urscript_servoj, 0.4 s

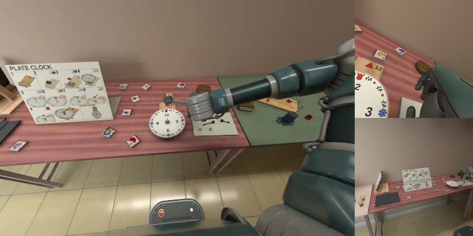R joints 114 41 -125 130 -139 76 -62, 509 -101 119, 21 4 -98, 94 -27 20, 20, tips 17 22 107, 17 71 108, 6 44 74, -10 40 66, -21 39 59. Torso joints 627. Base. Head -5 52. Camera 128 -9 542, 62 -5 -79, -8 -100 0
servoj([1.9868, 0.7240, -2.1789, 2.2765, -2.4191, 1.3238, -1.0751])
rq_move(201)
set_thumb([0.017, 0.022, 0.107])
set_index([0.017, 0.071, 0.108])
set_middle([0.006, 0.044, 0.074])
set_ring([-0.010, 0.040, 0.066])
set_little([-0.021, 0.039, 0.059])
set_torso([0.627])
set_base([0.000, 0.000, 0.0000])
set_head([-0.0819, 0.9017])

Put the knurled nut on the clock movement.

servoj([1.9730, 1.0495, -2.1908, 2.2627, -2.4824, 1.2162, -1.3864])
set_thumb([0.016, 0.022, 0.107])
set_index([0.017, 0.071, 0.107])
set_ring([-0.010, 0.040, 0.065])
set_little([-0.021, 0.040, 0.059])
set_torso([0.628])
